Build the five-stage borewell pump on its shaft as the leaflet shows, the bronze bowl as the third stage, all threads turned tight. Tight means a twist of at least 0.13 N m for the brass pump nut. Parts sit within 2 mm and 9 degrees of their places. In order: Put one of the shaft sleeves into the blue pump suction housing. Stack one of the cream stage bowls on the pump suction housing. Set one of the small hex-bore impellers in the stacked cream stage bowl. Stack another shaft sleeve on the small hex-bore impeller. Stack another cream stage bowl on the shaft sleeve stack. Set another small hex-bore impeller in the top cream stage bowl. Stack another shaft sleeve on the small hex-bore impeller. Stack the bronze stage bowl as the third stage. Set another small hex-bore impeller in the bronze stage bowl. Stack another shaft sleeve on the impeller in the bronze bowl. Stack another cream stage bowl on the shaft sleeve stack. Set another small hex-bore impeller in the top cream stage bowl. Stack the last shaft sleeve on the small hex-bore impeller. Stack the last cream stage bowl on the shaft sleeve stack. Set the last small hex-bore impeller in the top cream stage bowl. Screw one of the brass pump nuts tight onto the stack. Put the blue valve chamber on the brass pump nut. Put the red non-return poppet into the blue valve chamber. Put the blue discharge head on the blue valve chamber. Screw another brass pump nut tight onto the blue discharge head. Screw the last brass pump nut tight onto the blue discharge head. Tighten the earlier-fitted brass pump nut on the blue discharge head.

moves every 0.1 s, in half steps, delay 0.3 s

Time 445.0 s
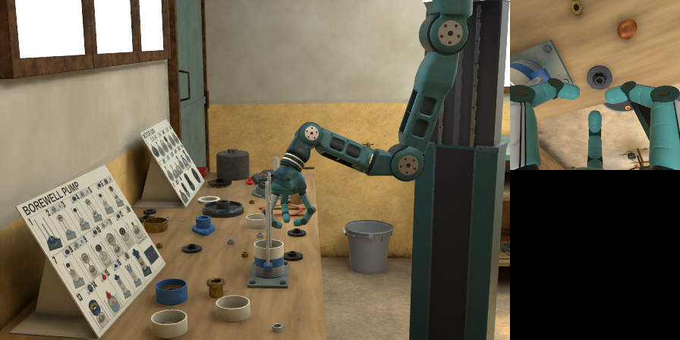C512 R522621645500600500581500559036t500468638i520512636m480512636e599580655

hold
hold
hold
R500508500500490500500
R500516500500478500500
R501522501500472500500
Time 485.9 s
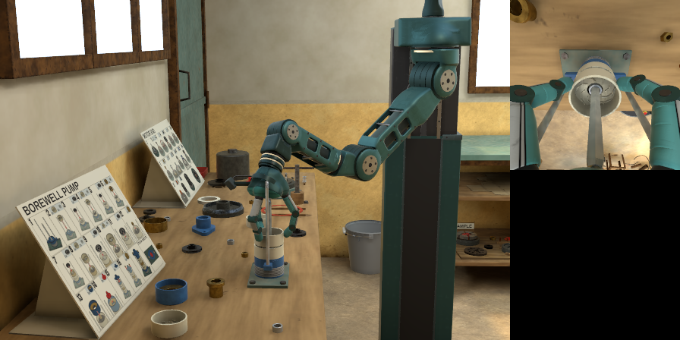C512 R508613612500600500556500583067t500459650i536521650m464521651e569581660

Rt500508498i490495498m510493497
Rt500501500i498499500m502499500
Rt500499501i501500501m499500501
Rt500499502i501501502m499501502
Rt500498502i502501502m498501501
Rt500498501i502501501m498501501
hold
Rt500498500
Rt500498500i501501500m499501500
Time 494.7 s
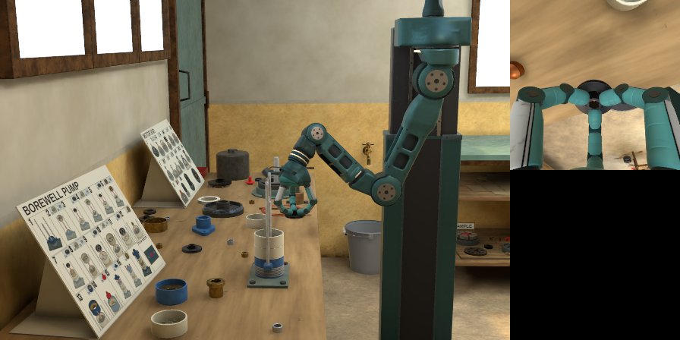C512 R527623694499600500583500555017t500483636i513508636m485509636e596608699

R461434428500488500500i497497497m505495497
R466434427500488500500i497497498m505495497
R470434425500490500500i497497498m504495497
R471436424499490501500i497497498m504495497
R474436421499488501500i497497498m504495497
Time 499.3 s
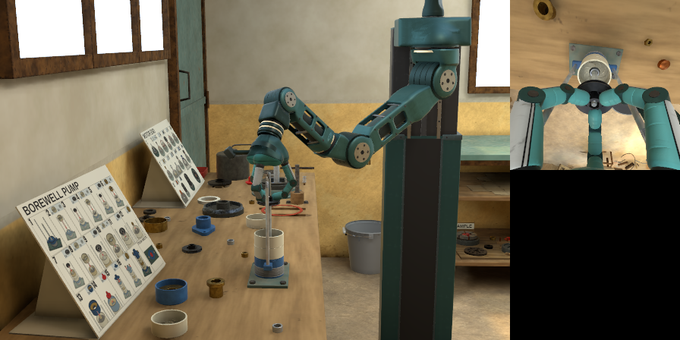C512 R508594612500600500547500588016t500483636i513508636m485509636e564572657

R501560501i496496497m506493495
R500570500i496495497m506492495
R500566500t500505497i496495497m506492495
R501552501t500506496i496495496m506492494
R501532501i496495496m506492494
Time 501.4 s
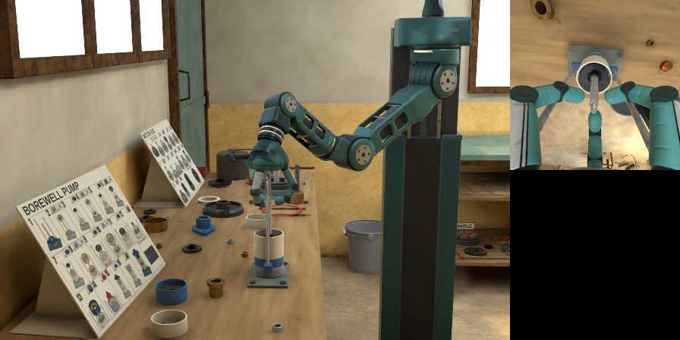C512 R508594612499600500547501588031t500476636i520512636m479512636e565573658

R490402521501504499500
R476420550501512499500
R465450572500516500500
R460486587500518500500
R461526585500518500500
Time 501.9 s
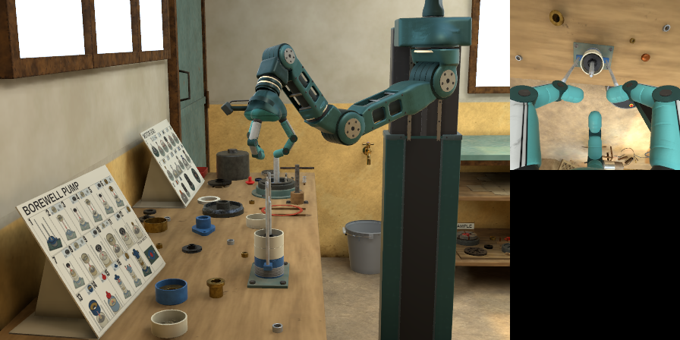C512 R506566616500600500549500587034t500475636i522513636m478513636e557555655

R467558577500516500500
R471576567500514500500
R474584561500512500500
R476586561500512500500
R476584561500512500500
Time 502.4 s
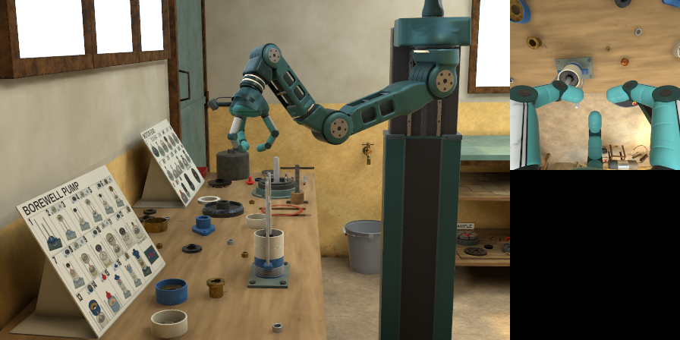C512 R497568636500600500562500579034t500475636i522513636m478513636e552557667

R476584561501512501500
R476586561501512501500
R476586561500512500500
R478584562500512500500
R478584562501512501500
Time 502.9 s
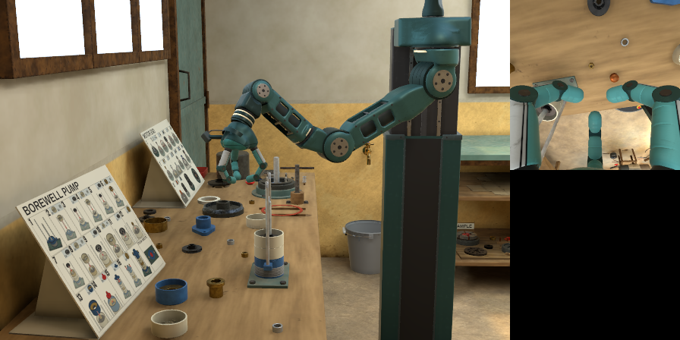C512 R489594654500600500571500570034t500475636i522513636m478513636e555571678

R479584561501512501500
R482576555499512501500
R485564547499510501500
R490544533501506501500
R497520514
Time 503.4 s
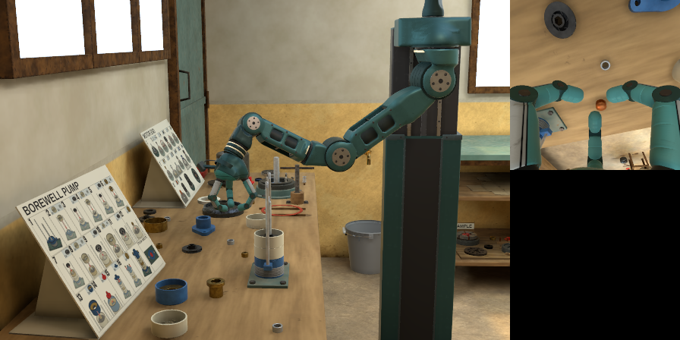C512 R483617671500600500579500561034t500475636i522513636m478513636e559580688

hold
hold
R500498500
hold
hold
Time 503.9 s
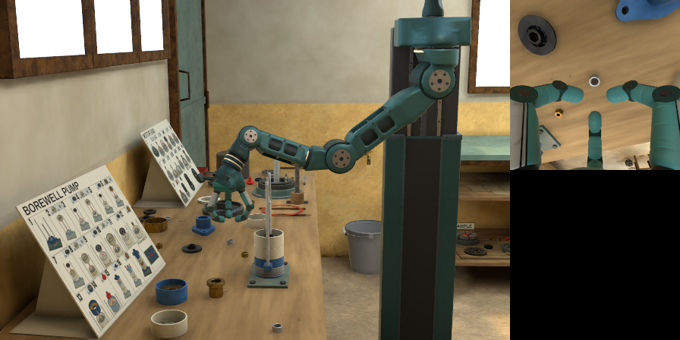C512 R481625677500600500581500558034t500475636i522513636m478513636e560582692

R499498499
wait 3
R501528501
R501556501
R501564501
R501558501
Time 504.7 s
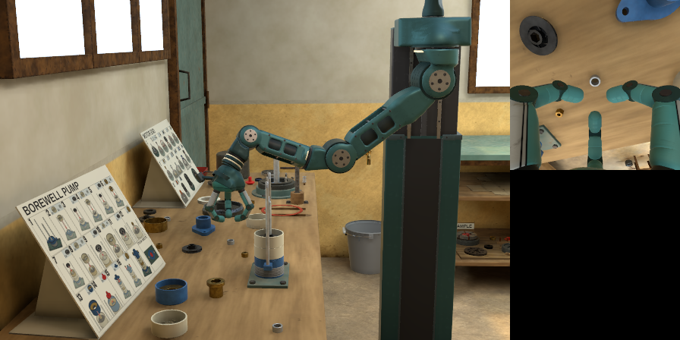C512 R481625677500600500581500558034t500475636i522513636m478513636e560581691

R503546500
R501532499
R500516500
hold
hold
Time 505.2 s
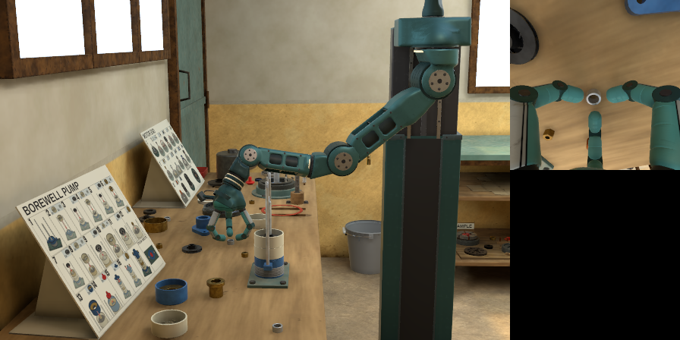C512 R481640677500600500581500558034t500475636i522513636m478513636e561584692

hold
Rt500506500i496498500m504498500
hold
Rm504498500
Rt500503500i496498500m504498500
Ri496498500m504498500
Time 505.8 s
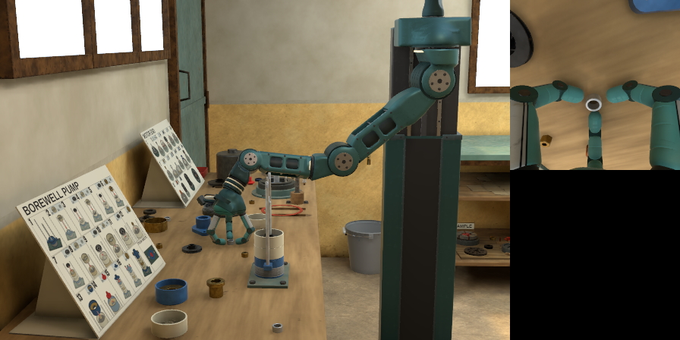C512 R481642677500600500581500558033t500476636i522512636m479512636e562584692

Rt500503500m504498500
Rt500503500i496498500m504497500
Rt500504500i496498500m501500500
Rt500500499i498499499m502499498
Rt500502497i495497496m505497495
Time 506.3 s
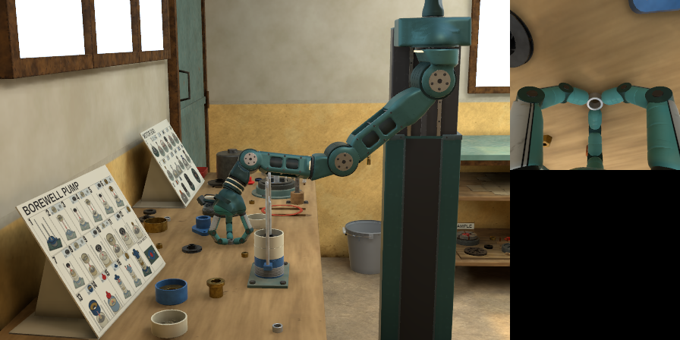C512 R481642677500600500581500558020t500482636i516509636m484509637e562584692

Rt500504496i493496494m508495494
Rt500503498i495497496m506497496
R501482499m505497498
R501450499
R501422490
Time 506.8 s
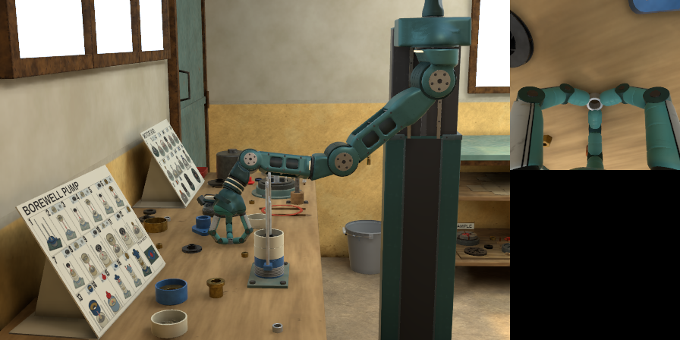C512 R481642677500600500581500558017t500483635i514508635m486508635e562584692

R506408477t500503498
R512408462500496500500t500504498i495497497m506496496
R519414446500492500500i494496496m507496495
R522418438500490497500t500505498m508495495
R522420435500490497500m507495495
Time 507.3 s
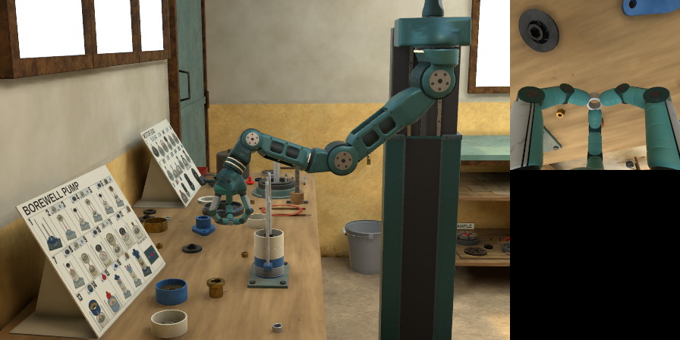C512 R482624674499600500581501559017t500483635i514508635m486508636e561583690

R522422435500490500500
R524422436500490500500t500504497
R525422435500490497500
R525420435500490497500
R526420436500490500500
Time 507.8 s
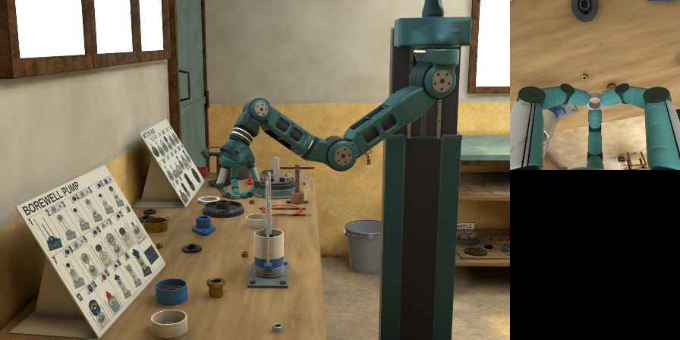C512 R488602657499600500575501566016t500483636i514508635m486508636e558578682

R526422436500490500500
R528424435500490500500
R528426432499488499500
R531436426499486499500
R536450418500486500500
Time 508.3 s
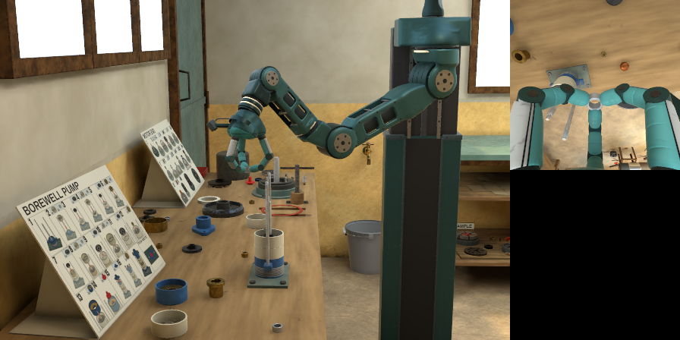C512 R495582641499600500569500572016t500483635i514508635m486508636e555567670

R539480418500486500500
R538516422500488500500
R527554445500492500500
R511580474
R501586496499498499500
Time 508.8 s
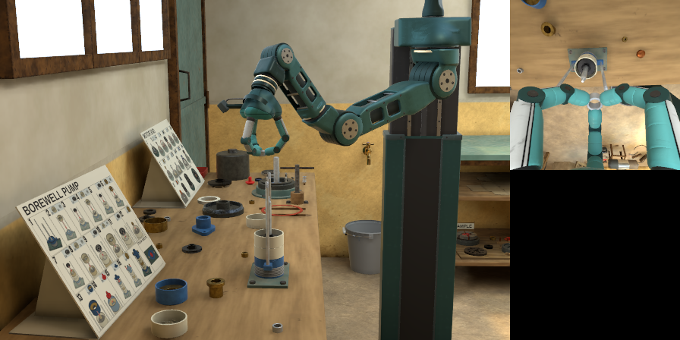C512 R505568618500600500559500581016t500483635i514508635m486508636e556556657

R500574503
R500548503
R500520500
hold
hold
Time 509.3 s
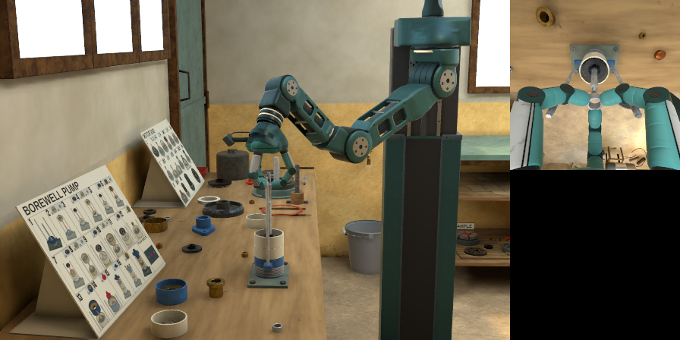C512 R508588613501600500556500583016t500483635i514508635m486508636e562568655

R501500501
R503502500
R503504497
R501506499
R500508500
R500510500
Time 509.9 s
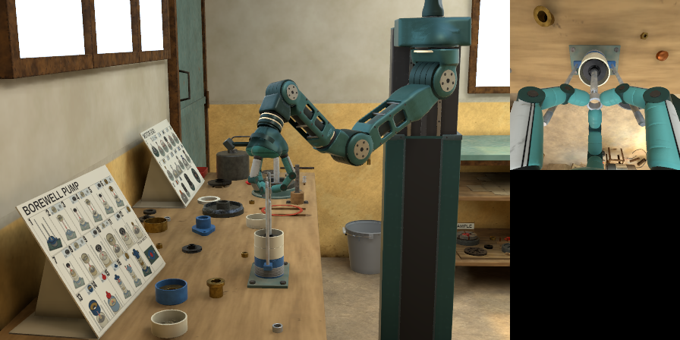C512 R508589612500600500556500583016t500483635i514508635m486508636e563570656

R500510500
R500508500
R500508500i493495495m507495495
R500510500
R501510501
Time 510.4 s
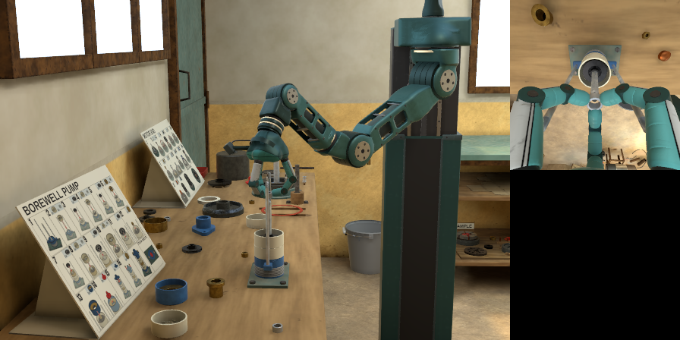C512 R508592612500600500556500583016t500483635i514508635m486508636e564571656

R501510501
R500510500
hold
hold
hold
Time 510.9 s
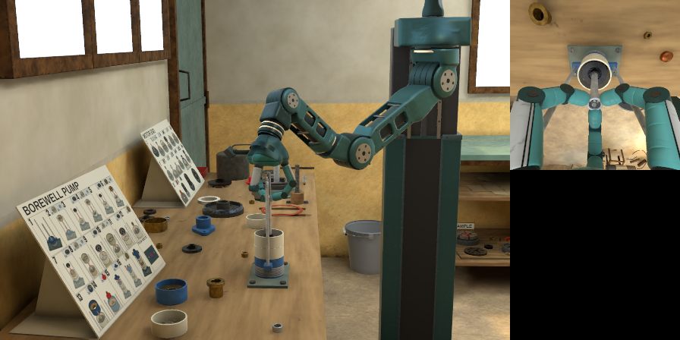C512 R508594612500600500556500583016t500483635i514508635m486508636e565572657

R501524499
R501550499
R500566500t500504498i494495495m507495495
R500566500i494495495m507495495
R501556501i494495495m507495495
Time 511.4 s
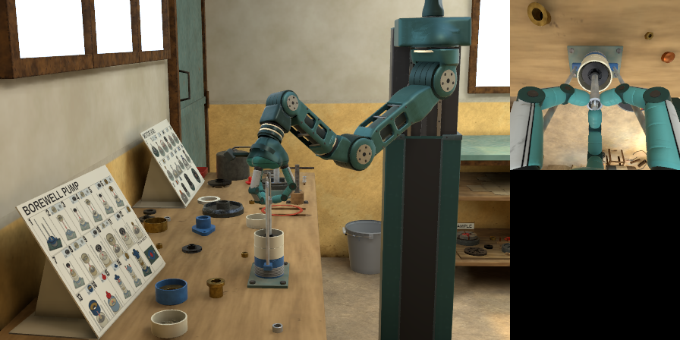C512 R508597612500600500556500583016t500483635i514508635m486508636e565574657

R500538500i494495496m507494495
R500520500i494495496m507494495
Ri494495496m507494495
Ri494495495m507494495
Ri494495495m507494495
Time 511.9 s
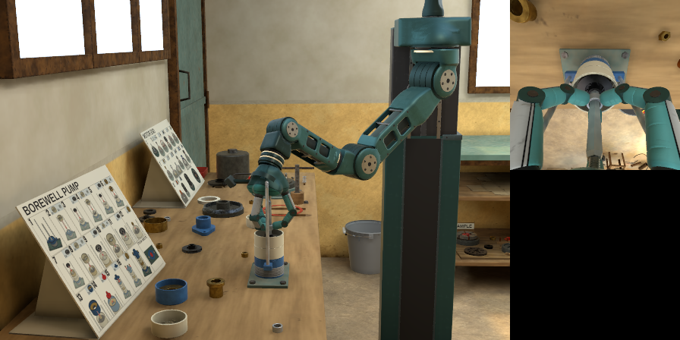C512 R508613612501600500556500583016t500483635i514508635m486508636e569580659

Rt500503498i495496496m505496496
Rt500501499i498499499m502498499
R500498500t500499500i501500500m499500500
R500496500t500499500i501501500
R500490500t500498500i502501500m498501500
R500462500t500497500i502501500m498501500
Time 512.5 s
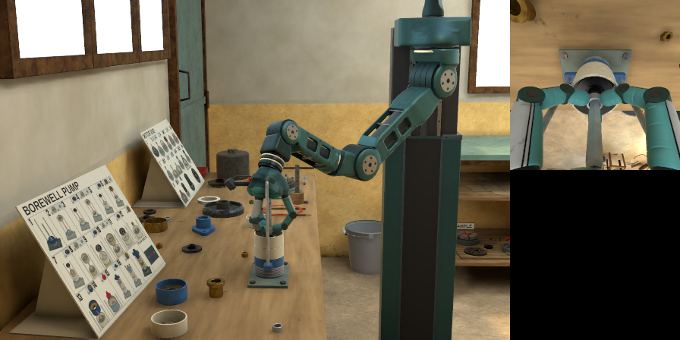C512 R508613612500600500556500583017t500483635i514508635m486508636e569580660

R500430500t500494500i505503500m494503500
R500406500t500489501i510506500m490506500
R501396501t500487504i514508505m486508505
R500392500t500485511i516509513m485509512
R501392499500500500500t500484515i516509516m487508514
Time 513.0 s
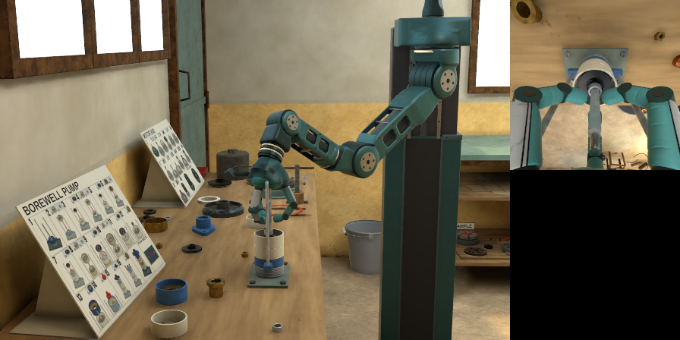C512 R508605612500600500556500583024t500479636i517510636m483510636e567577658

R504392496499500501500t500483512i516509512m485509511
R511398489496498504500t500482506i516509505m483510506
R532426462492490506500t500485502i513507502m485508503
R555456436490484507500m490506501
R567476420487482507500t500494500i504502500
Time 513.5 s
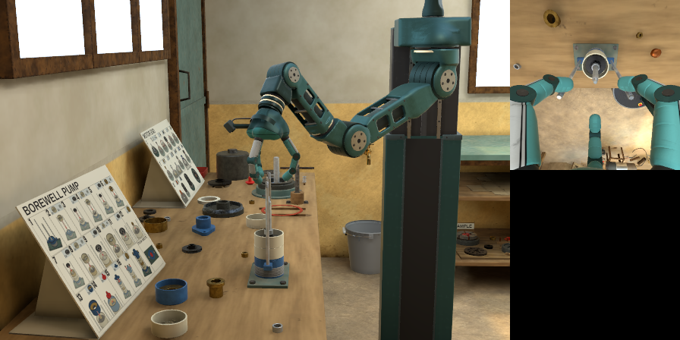C512 R508579612500600499556501583067t500459649i537522649m464521649e560562654

R570486418487482507500
R572488419487480507500
R573486423484480507500
R573486423483480506500
R574486422484482504500
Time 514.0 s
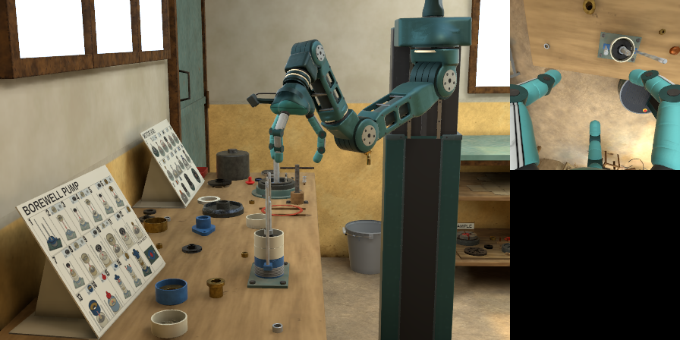C512 R522563595493599488544513589104t500440653i552530653m448530653e566559644

R573488423486482503500
R574490425486482503500
R576490426484482504500
R579492426483482503500
R579498426484482502500
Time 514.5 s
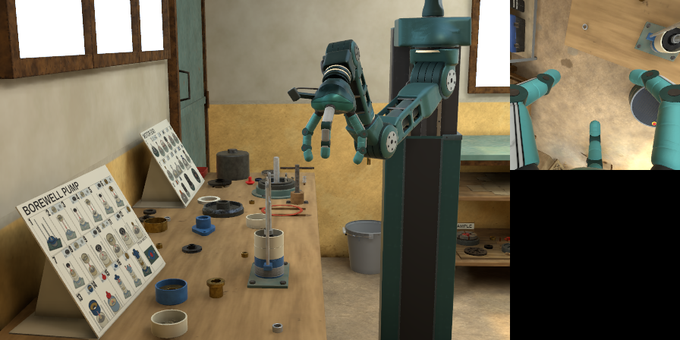C512 R542559573491596473526528592104t500440653i552530653m448530653e577562635

R579504426484482502500
R579508429484482502500
R580510430484484502500
R582512432483484500500
R582514432483484500500
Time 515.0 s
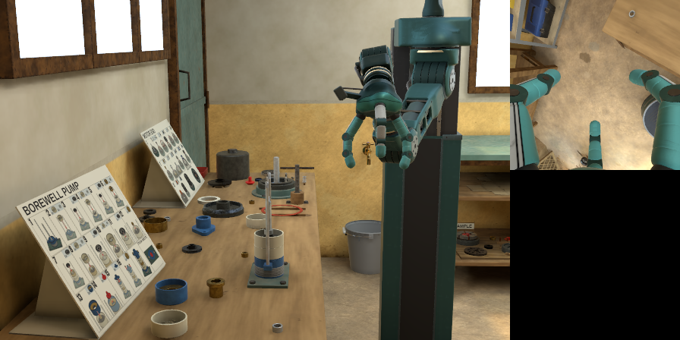C512 R564558552495591459509542590104t500440653i552530653m448530653e589564628

R582514432484484499500
R582516434484484499500
R583514436483486497500
R584514437483486497500
R584514437483486497500
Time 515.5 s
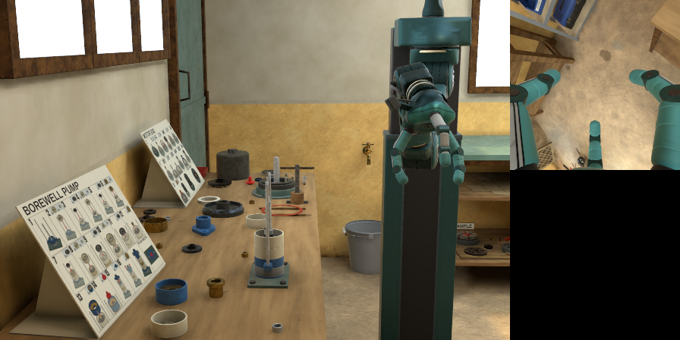C512 R587561532502584446496554584104t500440653i552530653m448530653e601567624

R583514439484488499500
R573512449486490497500
R558508461489492497500
R530504479
R510500493
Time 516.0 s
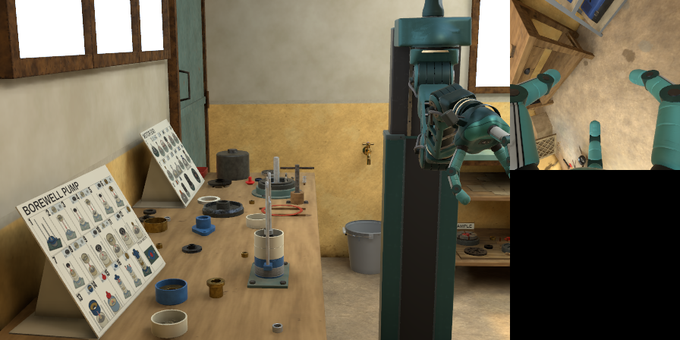C512 R610565514511575435486566574104t500440653i552530653m448530653e612567621

hold
hold
hold
B500500496
B500500490
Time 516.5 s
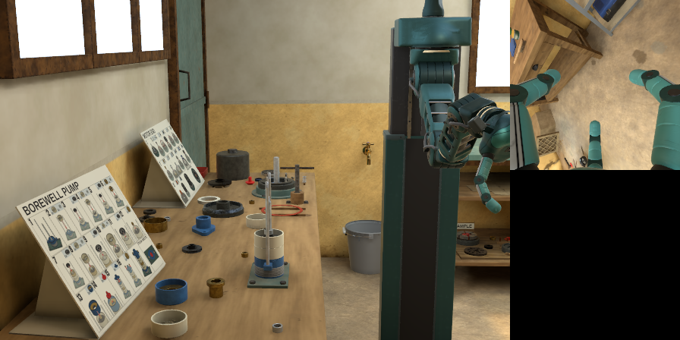C512 R619566509514572432485569570104t500440653i552530653m448530653e616565619

B500500483
B500500476
R496500501 B500500469
B500500463
B500500457
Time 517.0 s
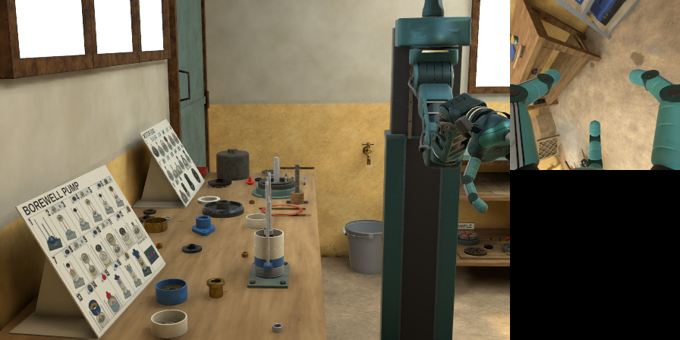C512 R611566509512572432487569571104t500440653i552530653m448530653e613565620

B500500451
R499498501 B500500445
R497498500 B500500440
B500500435
R499500501 B500500431
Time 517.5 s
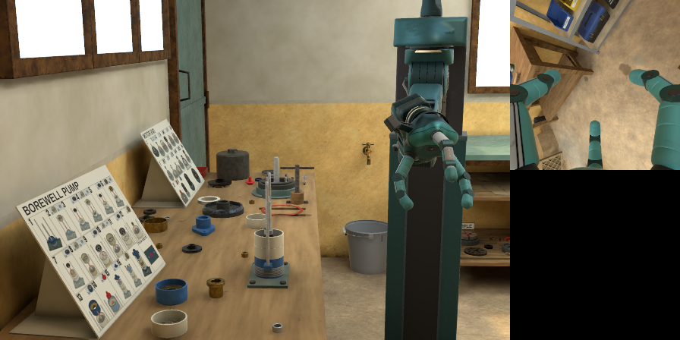C512 R578566515501572431499569572104t500440653i552530653m448530653e599566623

B500500427
B500500425
B500500422
B500500419
B500500418
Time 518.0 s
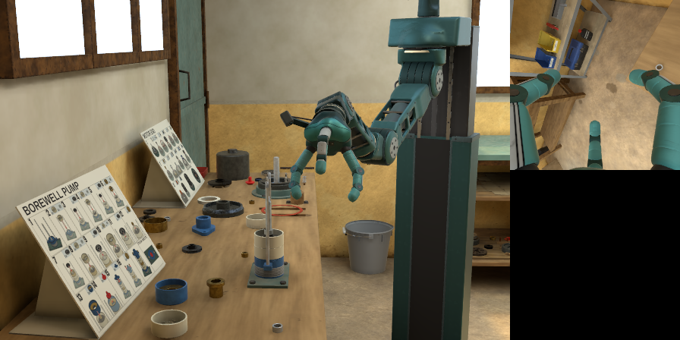C512 R527566536483572433517569570104t500440653i552530653m448530653e577565634

B500500417
B500500416
B500500416
B500500417
B500500419
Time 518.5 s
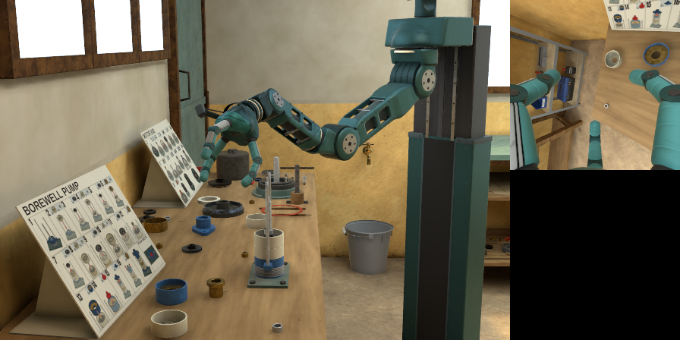C512 R477566576463572441538569561104t500440653i552530653m448530653e554565654

B500500421
B500500424
B500500427
B500500430
B500500434
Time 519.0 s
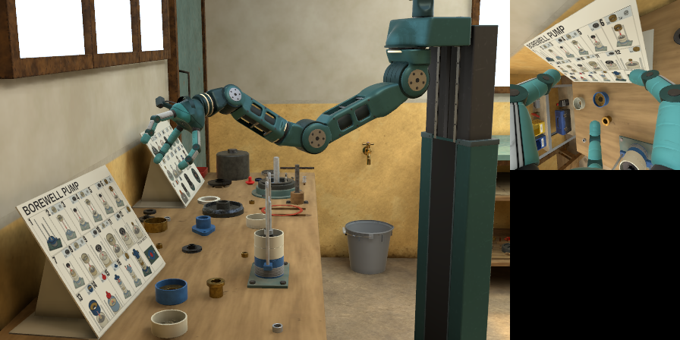C512 R441566630447572455555569547104t500440653i552530653m448530653e539565681

B500500439
B500500444
B500500450
R500500497 B500500455
B500500461
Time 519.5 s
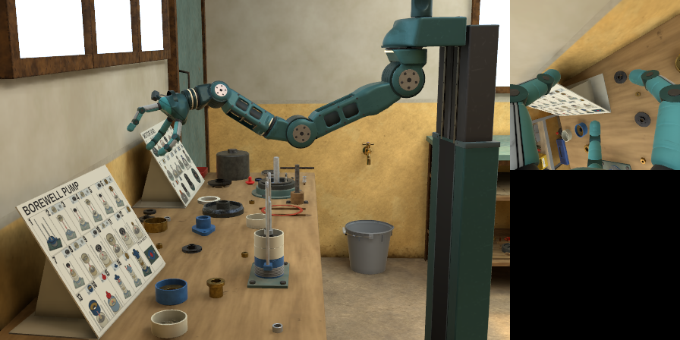C512 R425566680437572470565569531104t500440653i552530653m448530653e533565705

B500500468
B500500475
R500500497 B500500481
B500500488
R500500497
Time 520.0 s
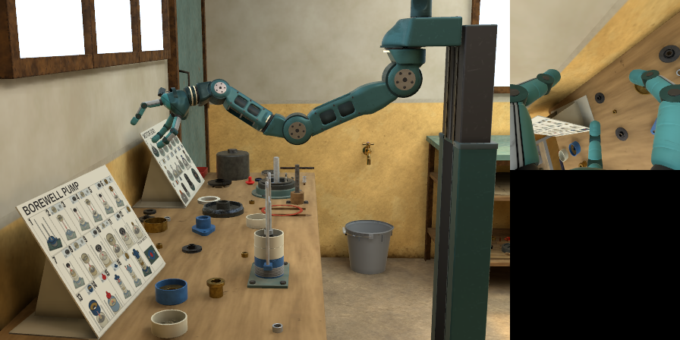C512 R422566711434572480569569521104t500440653i552530653m448530653e532565721

hold
hold
hold
hold
hold
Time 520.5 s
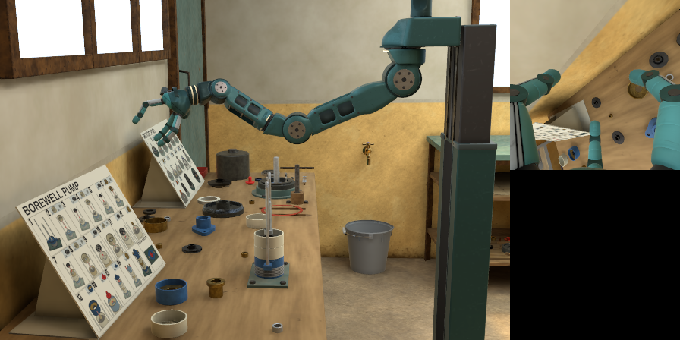C512 R422566717433572482570569519104t500440653i552530653m448530653e532565725

R503516494499498504500
R506532489497498509500
R504538487497498511500
R503532489497498511500
R503518494497498506500
hold
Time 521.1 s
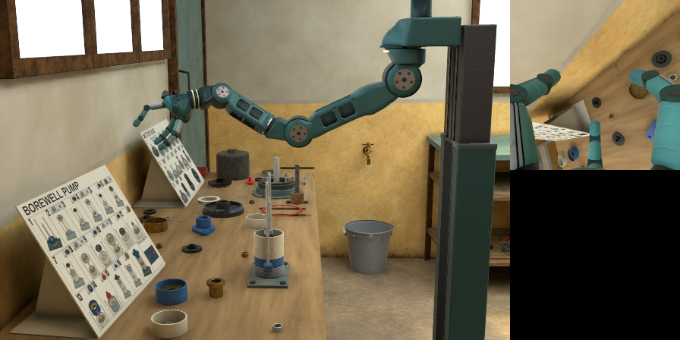C512 R423570716431570481567572519104t500440653i552530653m448530653e534569724

hold
hold
hold
R500502500
R500508500e500506500
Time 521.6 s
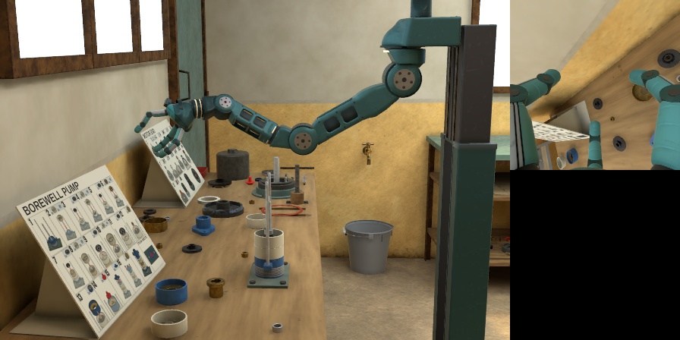C512 R423574714428566479563575518104t500440653i552530653m448530653e537574724

R500518500e500518500
R500530500e500532500
R500540500e500540500
R500550500e503544500
R500548500e503544500
R500546500e500542500
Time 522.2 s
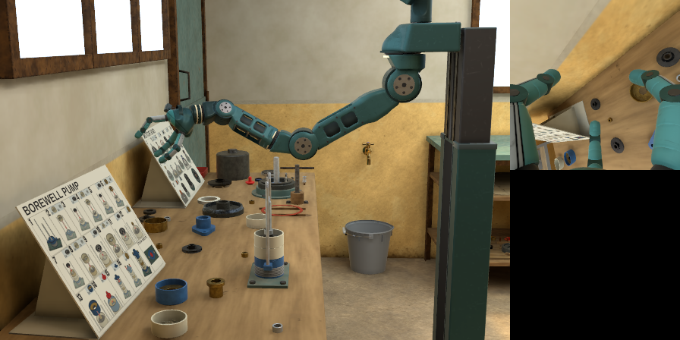C512 R423579714428566479563575518104t500440653i552530653m448530653e537578724

R500542500e500542500
R500542500e500542500
R500540500e500542500
R500540500e500540500
R500536500e500538500
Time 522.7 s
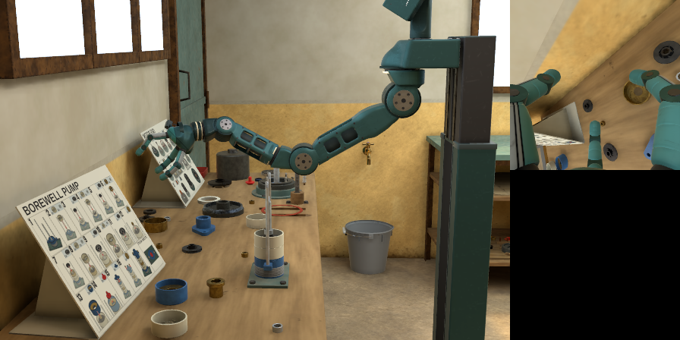C512 R423592714428566479563575518104t500440653i552530653m448530653e537589724

R500536500e500538500
R500538500e500540500
R500540500e500542500
R500542500e500542500
R500540500e500542500
